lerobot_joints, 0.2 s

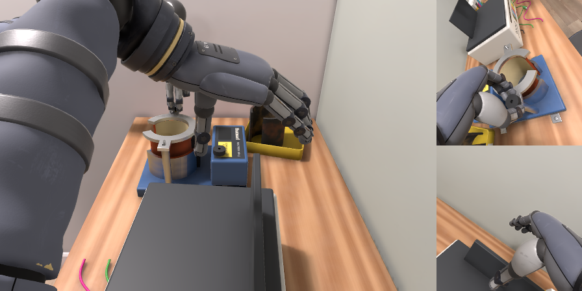R joints 92 25 -62 106 -128 95 -112, 569 -32 315, 22 14 -97, 97 5 22, 96, tips 15 -12 123, 21 106 124, 4 106 125, -13 107 122, -28 104 102. L joints 87 81 -81 93 125 -83 -70, 446 396 155, 0 0 -100, -14 99 0, 21, tips 26 -29 124, 23 -67 126, 6 -63 124, -10 -42 56, -22 -42 51. Torso joints 617. Base. Camera 515 -369 517, 5 84 -54, 100 -5 0
{"right_j1.pos": 91.7, "right_j2.pos": 25.2, "right_j3.pos": -62.2, "right_j4.pos": 106.1, "right_j5.pos": -127.6, "right_j6.pos": 95.1, "right_j7.pos": -111.9, "right_grip.pos": 100, "right_thumb_x.pos": 15.0, "right_thumb_y.pos": -12.0, "right_thumb_z.pos": 123.1, "right_index_x.pos": 21.1, "right_index_y.pos": 105.6, "right_index_z.pos": 124.2, "right_middle_x.pos": 4.0, "right_middle_y.pos": 106.3, "right_middle_z.pos": 125.3, "right_ring_x.pos": -12.5, "right_ring_y.pos": 106.7, "right_ring_z.pos": 121.6, "right_little_x.pos": -28.1, "right_little_y.pos": 104.4, "right_little_z.pos": 102.2, "left_j1.pos": 87.1, "left_j2.pos": 81.2, "left_j3.pos": -80.9, "left_j4.pos": 93.5, "left_j5.pos": 124.7, "left_j6.pos": -83.0, "left_j7.pos": -70.1, "left_grip.pos": 22, "left_thumb_x.pos": 26.1, "left_thumb_y.pos": -28.6, "left_thumb_z.pos": 124.1, "left_index_x.pos": 23.4, "left_index_y.pos": -66.6, "left_index_z.pos": 126.0, "left_middle_x.pos": 5.6, "left_middle_y.pos": -63.4, "left_middle_z.pos": 124.4, "left_ring_x.pos": -9.6, "left_ring_y.pos": -41.6, "left_ring_z.pos": 56.3, "left_little_x.pos": -21.9, "left_little_y.pos": -41.5, "left_little_z.pos": 50.8, "t1.pos": 617.1, "forward.pos": 0.0, "left.pos": 0.0, "turn_left.pos": 0.0}

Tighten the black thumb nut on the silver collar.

{"right_j1.pos": 91.7, "right_j2.pos": 25.3, "right_j3.pos": -62.1, "right_j4.pos": 106.2, "right_j5.pos": -127.6, "right_j6.pos": 95.1, "right_j7.pos": -111.9, "right_grip.pos": 100, "right_thumb_x.pos": 14.9, "right_thumb_y.pos": -12.0, "right_thumb_z.pos": 123.1, "right_index_x.pos": 21.1, "right_index_y.pos": 105.6, "right_index_z.pos": 124.2, "right_middle_x.pos": 3.9, "right_middle_y.pos": 106.3, "right_middle_z.pos": 125.3, "right_ring_x.pos": -12.6, "right_ring_y.pos": 106.7, "right_ring_z.pos": 121.6, "right_little_x.pos": -28.2, "right_little_y.pos": 104.3, "right_little_z.pos": 102.2, "left_j1.pos": 87.6, "left_j2.pos": 81.9, "left_j3.pos": -80.4, "left_j4.pos": 94.5, "left_j5.pos": 124.4, "left_j6.pos": -82.4, "left_j7.pos": -67.3, "left_grip.pos": 24, "left_thumb_x.pos": 24.7, "left_thumb_y.pos": -26.3, "left_thumb_z.pos": 124.1, "left_index_x.pos": 22.9, "left_index_y.pos": -68.4, "left_index_z.pos": 125.9, "left_middle_x.pos": 5.6, "left_middle_y.pos": -65.7, "left_middle_z.pos": 124.4, "left_ring_x.pos": -9.8, "left_ring_y.pos": -41.4, "left_ring_z.pos": 56.3, "left_little_x.pos": -21.5, "left_little_y.pos": -41.2, "left_little_z.pos": 50.7, "t1.pos": 617.2, "forward.pos": -0.2, "left.pos": 0.0, "turn_left.pos": 0.0}
